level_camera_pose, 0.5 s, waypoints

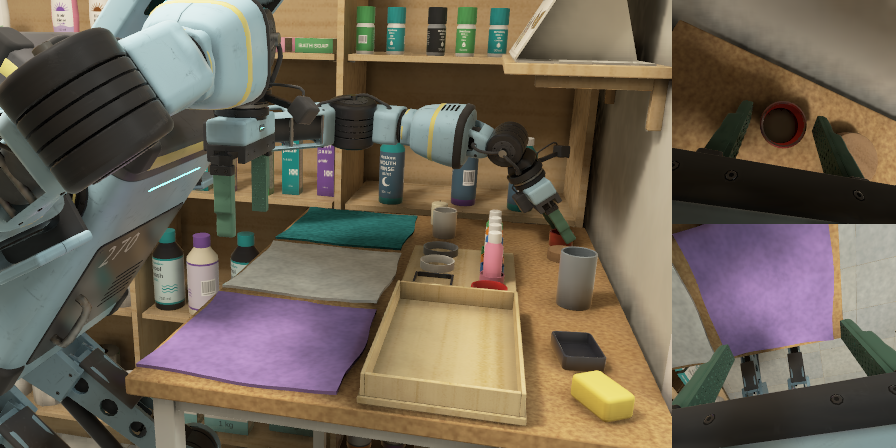R -110 216 800, 0 100 0, -22 0 -98, 110. L 451 367 1262, 58 81 -2, -1 -2 -100, 63. Base. Camera 397, 0 27 96, 100 -2 0
R473554450500600500478500402110 L613592565558581498499498400063 B500500500

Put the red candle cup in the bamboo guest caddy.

L613592565558581498499498400055
